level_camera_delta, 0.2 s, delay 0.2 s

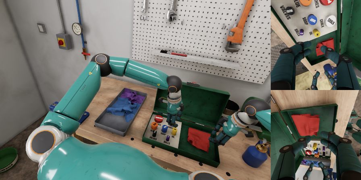R 394 524 434, -16 95 27, -42 18 -89, 23, tips 0 -21 145, 12 19 147, -12 20 147. L 235 517 516, 28 96 7, 64 -24 73, 23, tips 0 21 145, 12 -20 147, -12 -20 147. Base. Camera 665, 3 55 83, 100 -5 0

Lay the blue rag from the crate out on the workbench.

R500500500500500500499t500500500i500500500m500499500 L465492526507532507499t500500500i500501500m500501500
